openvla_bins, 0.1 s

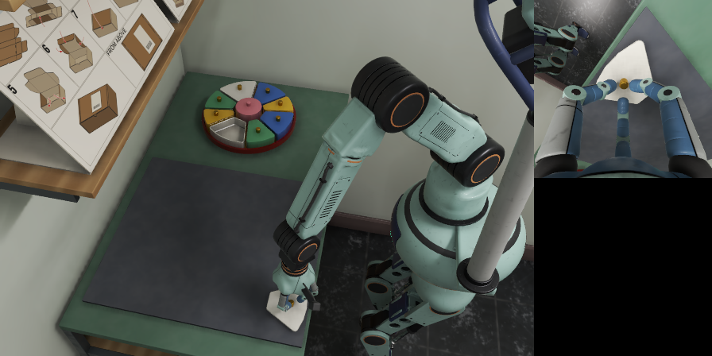R 61 289 1221, 0 65 76, -100 -3 3, 23, tips 0 -19 147, 16 10 147, -17 10 146. Base. Camera 1177, 0 -64 -77

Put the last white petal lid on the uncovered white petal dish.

128 132 133 129 127 128 40 128 128 128 128 128 128 128 128 128 128 128 128
